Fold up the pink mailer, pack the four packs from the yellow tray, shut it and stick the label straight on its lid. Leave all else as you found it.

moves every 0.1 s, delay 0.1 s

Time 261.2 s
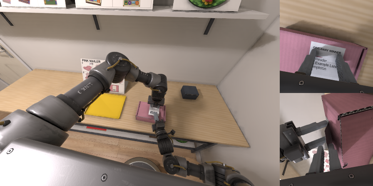C549 R532652335487512598501599488016e599639247 L535657354504598517598500479044e481556337 E511549

hold
R500500496
R502498487
R507493476
R513485467e514502467
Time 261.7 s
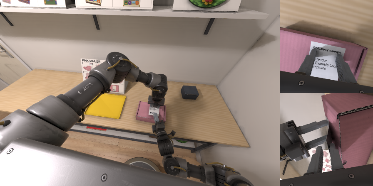C549 R533651331487513598501599487016e600639243 L535657353504598517598500479044e481556337 E511549

R522477468e521498466 L499501500
R531470478501500500500 L499494500
R535467489 L498490493
R534468493 L495491478
R528473494 L494500472
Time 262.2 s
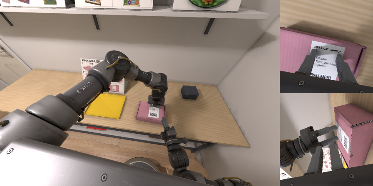C549 R546638319486512598501599488016e614634231 L534655351504598517598500479044e479554337 E511549

R520480496 L496507481
R512488498 L498511492
L500511498
R501499501 L500507500
L500505500
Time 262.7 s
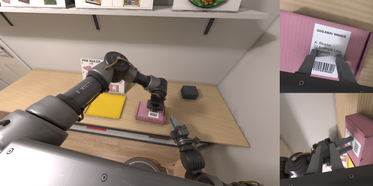C549 R553631317486512598501599488016e620631230 L532658344504598517598500479044e479557337 E511549

L500501500
L500494500
L498490491e498489501
L495491476e501490500
L494499471
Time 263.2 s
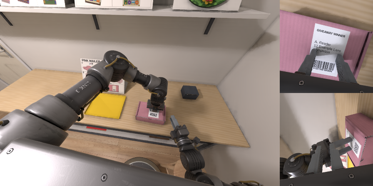C549 R553631317486512598501599488016e619631230 L532655341504598517598500479044e478554337 E511549

L496507481
L499512493
L500511498
L500507500
hold
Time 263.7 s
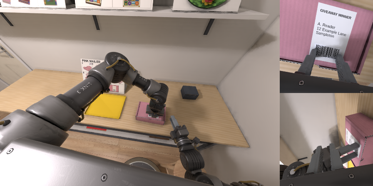C549 R553631317486512598501599488016e620631230 L531659335504598517598500479044e479557337 E511549

hold
hold
hold
hold
R500500500500500500540 L499493499
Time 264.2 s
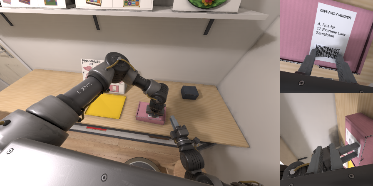C549 R553631317486512598501599488016e620631230 L531659335504598518598500479044e479557337 E511549

R500500500500500500540 L497480498500500500540
R500500500500500500540 L486468500500500500540
R500499500500500500540 L473465501500500500540
R499499500500500500540 L461469503500500500540
R499500500500500500529 L454475505499500500527
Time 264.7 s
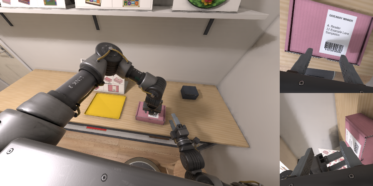C549 R553631317486512598501599488073e620631230 L521645335504598518598500479075e469546341 E511549

L451479506e454478508
L452480505
L452480504
L453480505
L455482505
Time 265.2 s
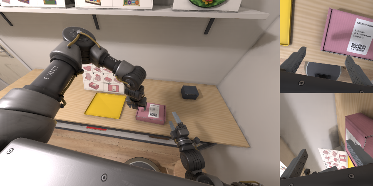C549 R553631317486512598501599488088e620631230 L497634338504598517598500479088e444535344 E511549

L460484504
L470488503
L480492503
L490496501
hold
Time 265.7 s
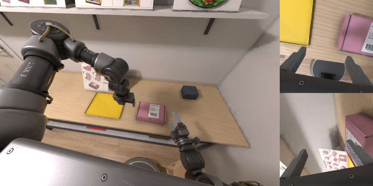C549 R554631317486512598501599488088e620631230 L483628339504598517598500479088e429531342 E511549

hold
hold
L500500500
hold
hold
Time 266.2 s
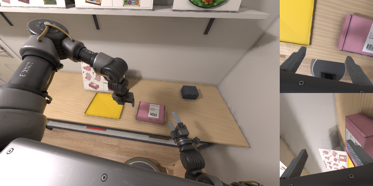C549 R554631317486512598501599488088e620631230 L483628339504599517598500479088e429531342 E511549

hold
hold
hold
hold
hold
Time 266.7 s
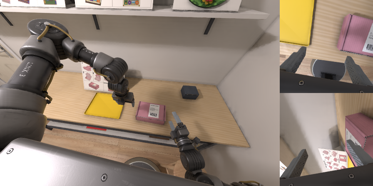C549 R553631317486512598501599488088e620631230 L483628339504599517598500479088e429531342 E511549

done
